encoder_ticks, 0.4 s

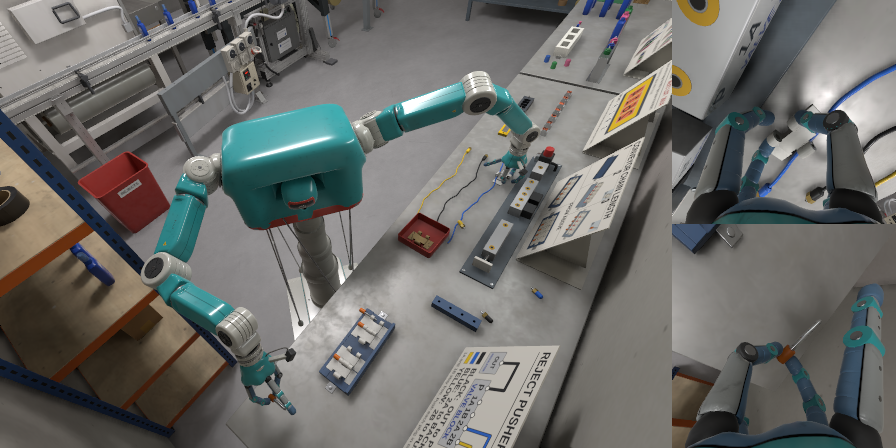R joints 70 38 -54 75 -122 74 -82, 649 -184 96, 47 8 -88, 57 -79 23, 9, tips 0 -11 123, 90 0 114, 0 11 123, -88 0 115. L joints -62 124 -36 73 -160 -44 26, 78 781 16, -1 -1 -100, 50 -86 0, 34, tips 0 25 123, 23 0 123, 0 -23 123, -96 0 109. Torso joints 469. Camera 926 14 995, -64 7 -76, 22 97 -11
2840,2479,1428,2900,654,2892,1120,9,0,-11,123,90,0,114,0,11,123,-88,0,115,1345,3460,1635,2880,222,1547,2348,34,0,25,123,23,0,123,0,-23,123,-96,0,109,469

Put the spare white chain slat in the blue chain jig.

2841,2478,1428,2900,654,2893,1120,0,0,-8,121,90,0,114,0,6,121,-91,0,112,1394,3494,1549,2896,274,1514,2313,19,0,13,118,23,0,123,0,-11,119,-96,0,109,469
